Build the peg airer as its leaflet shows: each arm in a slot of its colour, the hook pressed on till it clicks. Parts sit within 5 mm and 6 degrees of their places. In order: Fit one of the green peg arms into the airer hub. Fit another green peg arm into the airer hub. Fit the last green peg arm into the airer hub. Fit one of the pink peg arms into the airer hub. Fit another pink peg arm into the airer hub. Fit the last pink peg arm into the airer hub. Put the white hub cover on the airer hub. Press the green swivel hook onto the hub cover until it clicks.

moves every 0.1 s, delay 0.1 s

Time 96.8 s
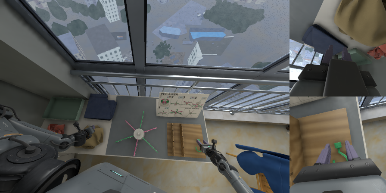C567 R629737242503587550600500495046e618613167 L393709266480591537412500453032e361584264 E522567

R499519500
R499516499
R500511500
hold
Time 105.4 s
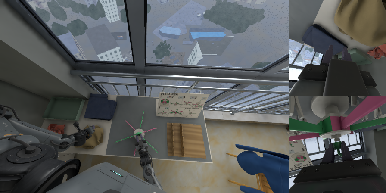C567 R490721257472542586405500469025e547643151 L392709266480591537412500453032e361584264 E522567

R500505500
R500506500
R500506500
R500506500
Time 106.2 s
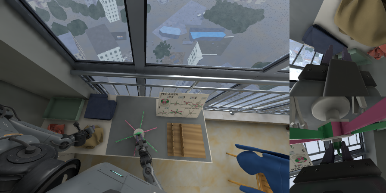C567 R490724257472540587405500469025e545644153 L393709266480591537412500453032e361584264 E522567

hold
R500509500
R500507499
R500503499
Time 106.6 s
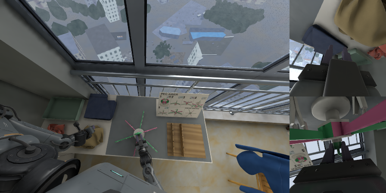C567 R490724257471539588405500469025e545644153 L393709266480591537412500453032e361585264 E522567

R500500500
R500497500
R500495500
hold
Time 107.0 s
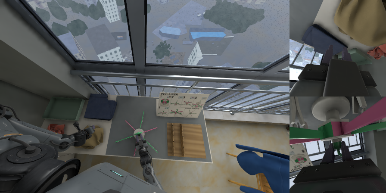C567 R490723257472542586405500469025e546643152 L392708266480591537412500453032e361584264 E522567

R500498500
hold
hold
R500501500
R500502500
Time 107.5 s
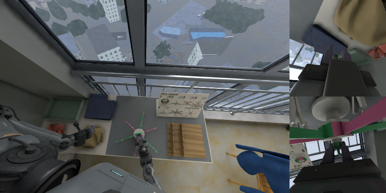C567 R490723257472542586405500469025e546643152 L392708266480591537412500453032e361584264 E522567

R500502500
R500502500
hold
R500501500
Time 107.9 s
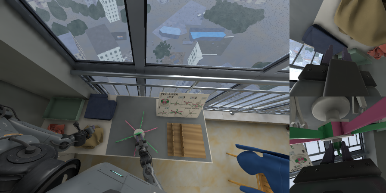C567 R490724257472542586405500469025e546643153 L392708266480591537412500453032e361584264 E522567

hold
hold
hold
R500501501500500500540
hold
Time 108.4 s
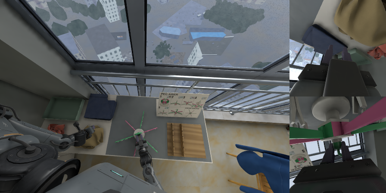C567 R490724257472541587405500469025e546643153 L392709266480591537412500453032e361584264 E522567

hold
hold
hold
hold
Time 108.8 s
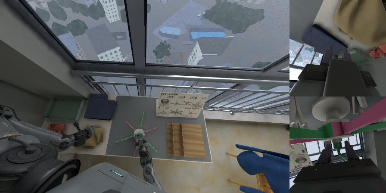C567 R490724257472541587405500469043e546643153 L392709266480591537412500453032e361584264 E522567

hold
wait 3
R501499497
R502496493
R504494487
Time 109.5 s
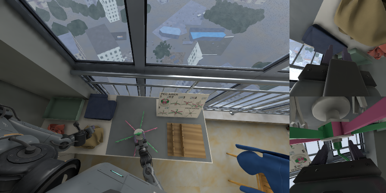C567 R490724257472541587405500469065e546643152 L392708266480591537412500453032e361584264 E522567

R506491481
R507488477
R508486475499500500500
R508481476497500499500
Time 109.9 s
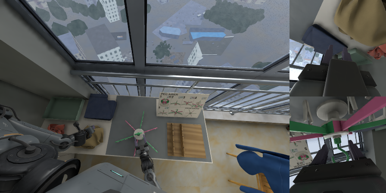C567 R493720249472542586405500469065e550640145 L392709266480591537412500453032e361584264 E522567

R508475478494500498500
R506469480492500498500
R505464482490500497500
R505460483488500496500
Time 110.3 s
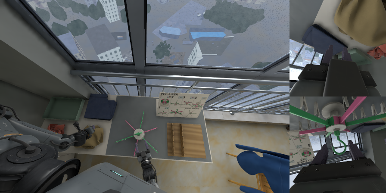C567 R496709239473550582405500469065e556632133 L392709266480591537412500453032e361584264 E522567

R505459484487500496500
R505461485488501496500
R505463486489501496500
R504469487491500497500
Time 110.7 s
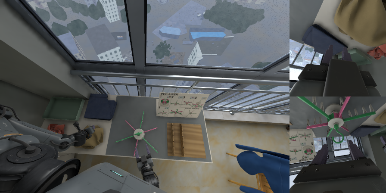C567 R498691231476566572405499469065e558623123 L393709266480591537412500453032e361584264 E522567

R503477491493500498500
R502487495496500498500
R500495498498500499500
hold
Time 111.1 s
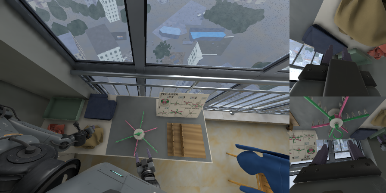C567 R500681227479574564405499469065e554618118 L392709266480591537412500453032e361584264 E522567

R500500501
hold
hold
hold
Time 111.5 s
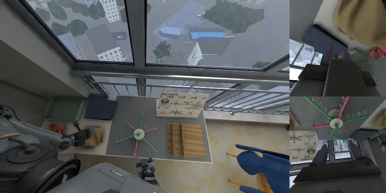C567 R500680227479575563405499469065e554618118 L392709266480591537412500453032e361584264 E522567

hold
hold
hold
hold
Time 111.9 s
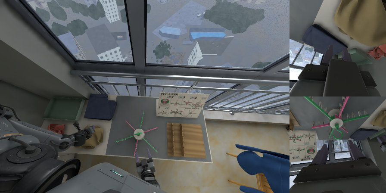C567 R500680227479574563405499469065e554618118 L392709266480591537412500453032e361584264 E522567

done
